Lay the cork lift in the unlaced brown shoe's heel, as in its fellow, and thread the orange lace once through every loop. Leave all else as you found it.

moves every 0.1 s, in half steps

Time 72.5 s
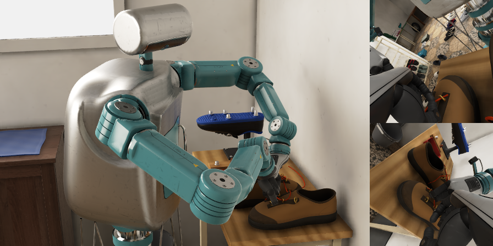C519 R563676577540590483516511598004t517533606i518561608m506543574e513628495 L565687603516598489556500583000t518460606i519450608m507455563e554607687

L494512503504500510500
hold
L500506500
hold
hold
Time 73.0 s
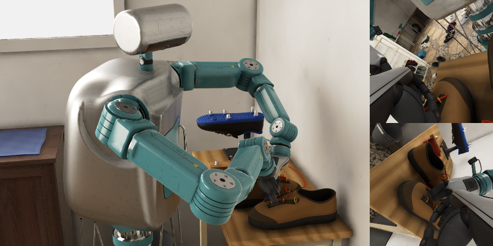C519 R563676577540590483516511598004t518533606i518561608m506543574e513628495 L564688603513599490556501583000t518460606i519450608m507455563e554608686

hold
R489508506501502496500
R473518512503504489500
R450532521503506480500
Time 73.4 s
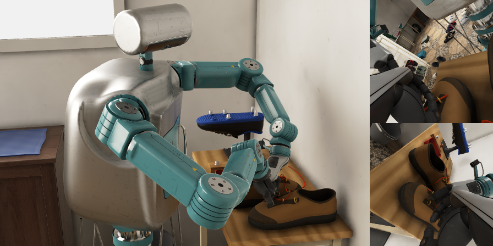C519 R559679578544588483518509598004t517533606i518561608m506543574e512631495 L564688603513599490556501583000t518460606i519450608m507455563e554608686

R435542531504510473500
R436542540503512472500
R451536548502512473500
R483526556499514479500
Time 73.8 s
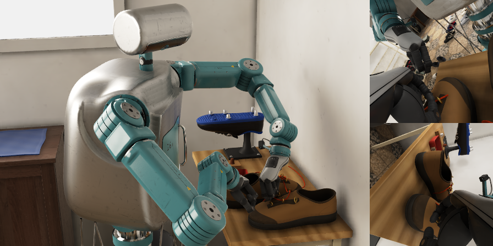C519 R548687587558579481528503596004t518533606i518561608m506543574e505646500 L564688603513599490556501583000t518460606i519450608m507455563e554608686

R512518564494516486500
R530512568492516491500e533526594
R536508568490516493500
R538506561492514494500
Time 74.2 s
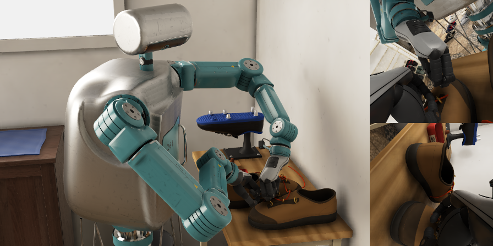C519 R554689600560573469539507592004t518533606i518561608m506543574e509654519 L564688603513599490556501583000t518460606i519450608m507455563e554608686

R536506551494512494500
R531508531496510496500
R525506514
R517506503499502499500
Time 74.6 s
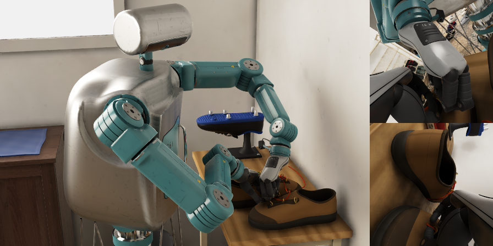C519 R560690606560571463545508589004t518533606i518561608m506543574e512655530 L564688603513599490556501583000t518460606i519450608m507455563e554608686

R511504497
hold
hold
hold
R501502499t500505500i500495500
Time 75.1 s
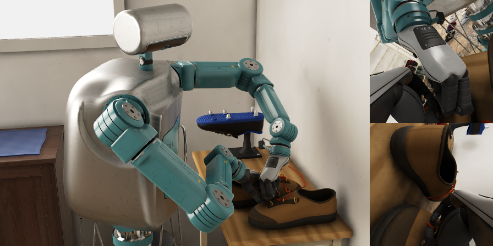C519 R561690606560571463545508589004t518533606i518561608m506543574e512654531 L564688603513599490556501583000t518460606i519450608m507455563e554608686

R503502497
Ri501495500
Ri501495500
Lt500496498i501504498
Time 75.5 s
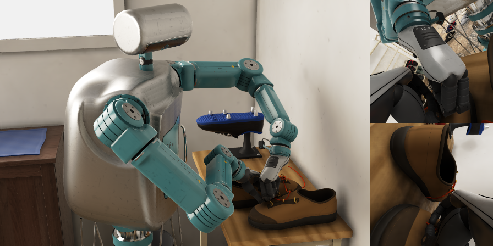C519 R561690606560571463545508589000t518538606i519554607m506543574e512654530 L564688603513599490556501583000t518460606i519450608m507455563e554608686

Ri500496500 Li501505497
Rt500501501i500496500 Li501504497
Rt500503501i500496500 Lt500498499i500503498m500500501
Ri501496499 Lm500500502
Rt500504500i501496499 Lm500500503
Rt500502498i500497498
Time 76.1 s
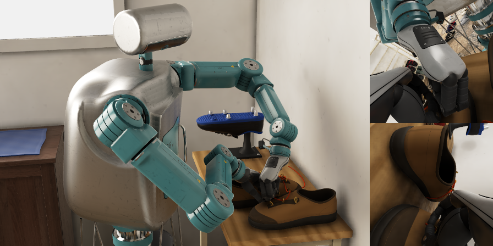C519 R561690606560571463545508589000t518539607i519552609m506543574e512654530 L564688603513599490556501583000t518460606i519450608m507456565e554608686

Rt500504497i500495497m500500498 Lm500500502
Rt500506496i501493496m500500497
Rm500500497
Rm500500497 Lt500498499i500502499m500500501
Rm500500497 Lt500502500i500497500m500501503
Rm500500497 Lt500506500i499491500m500501504
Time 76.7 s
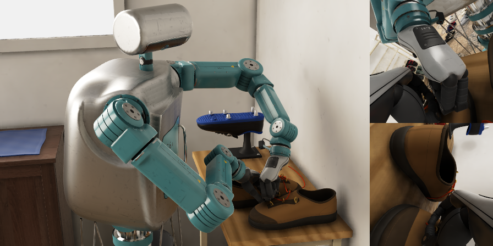C519 R561690606560571463545508589000t518539606i519551608m507544569e512654530 L564688603513599490556501583000t518461606i519448608m507456568e554608686

Rm500500497 Lt500507501i499490500
Rm500500497 Lt500506500i499492500m500500502
Rm500500497 L500502500t500502500i500497500m500500502
R500502497m500500497 L500498500i500499500m500500504
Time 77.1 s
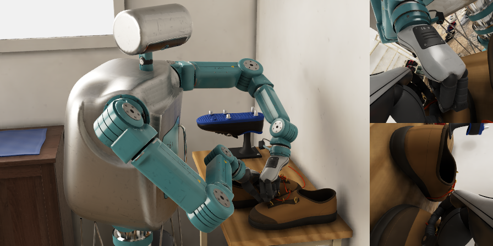C519 R561690606560571463545508589000t518539606i519551608m507544565e512654530 L564688603513599490556501583005t518467606i518439608m507457571e554608686

R499500499499498501500 L500494500
R493498499501494504500m500501498 L500486500501498501500
R484494498504490510500 L497478500
R480492497505484517500 L493476501501492504500
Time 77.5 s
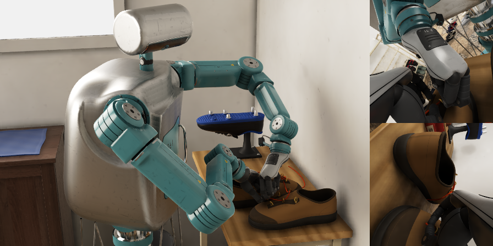C519 R559690606558574467540509591000t518538606i519551608m507545563e512654529 L564685603512599491555501583004t518467606i518439608m507457574e554607687

R476494496505478523500 L490484501503484511500e499482504
R475498494508476526500 L487494501503476517500e500486500
R475498494510474527500 L483502500504472518500
R475498494510474527500 L482506501505470520500
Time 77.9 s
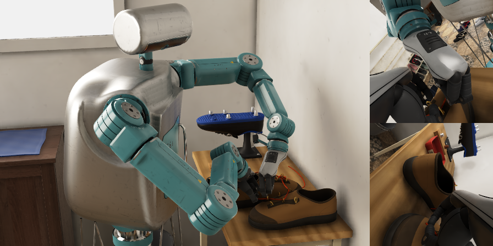C519 R553689605548586482521509597000t518539606i519551608m507545563e513650521 L560684604502600495539504592004t518467606i518439608m507457574e554604687

R476496496508474526500 L483504500505468520500
R476498496507474527500 L483504500505468523500
R477498494507474527500 L483504500504468521500
R477498494508476526500 L482506501505470520500
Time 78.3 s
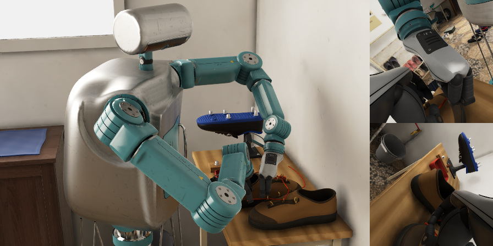C519 R548689604534594494501506600000t518539606i519551608m507545563e515645515 L556685604487599497516505599004t518467606i518439608m507457574e554603688

R477498494508476526500 L482506501505470520500
R482498496507480521500e510480487 L482506501505470520500e501486499
R487500498505486517500e509484492 L483506503505470520500
R490500498504492510500 L484508501503474517500
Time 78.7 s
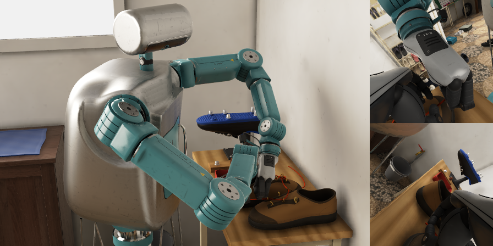C519 R544689604521598502488500599000t518539606i519551608m507545563e516641512 L552686604474596497494502600004t518467606i518439608m507457574e554600688

R496500499501496504500 L483510500501480513500e499506504
L483512500501488507500e499510504
L484514498e500510500
L487514498e500510500
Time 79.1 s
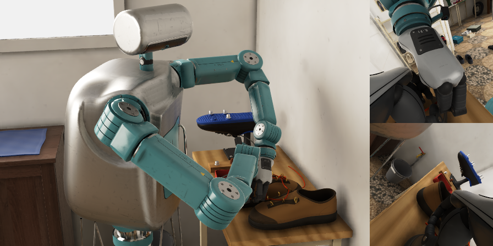C519 R543689604520598503487500599000t518539606i519551608m507545563e517641512 L549688604469595495487500599004t518467606i518439608m507457574e554602688

L490512498e500510500
hold
L497502500
hold
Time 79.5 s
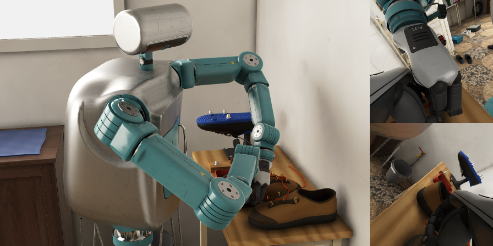C519 R543689604520598503487500599000t518539606i519551608m507545563e517641512 L547690604470595495487500599004t518467606i518439608m507457574e554603688

L500500500
hold
Lt500497500i500503500
L500502500t500495500i500505500
Li500505500e497512506
Li501505500
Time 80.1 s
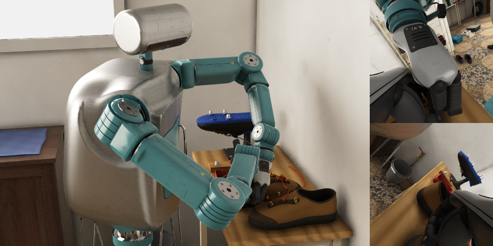C519 R543689604520598503487500599000t518539606i519551608m507545563e517641512 L547690604470595496487501599000t518463606i518443608m507457574e553604688

L500500500i501505500
Lt500499500i501505500
Lt500498500i501505499
Lt500496500i501505499
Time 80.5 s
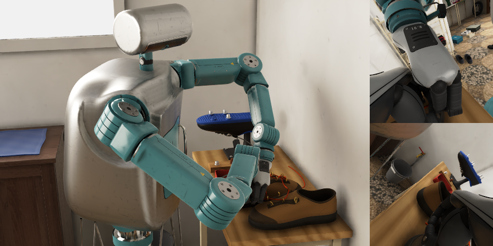C519 R543689604520598503487500599000t518539606i519551608m507545563e517641512 L548690604470595495487501599000t518462607i520448608m507457574e553604689

Lt500495499
Lt500495499i500504498
Lt500497498
Lt500495497i500505496m500500497
